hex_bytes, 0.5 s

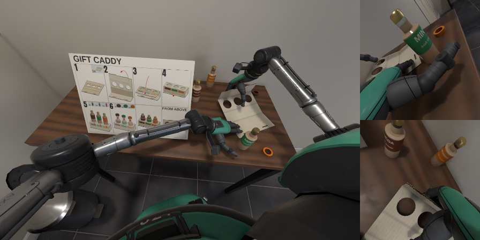R 277 429 447, 14 92 -37, -33 39 86, 84, tips 15 -3 124, 21 97 125, 4 96 125, -13 97 122, -28 97 106. L 193 508 282, 16 98 8, -92 18 -35, 85, tips 116 -44 45, 30 -141 100, 4 -148 108, -8 -137 106, -17 -39 55. Base. Camera 487, 3 80 60, 100 -3 0

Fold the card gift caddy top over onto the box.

80D57A6D063180080F21180080080080080080080080080080080080080080080080080080080080080043D80080080080080080081280D80B800800800800800800800800800
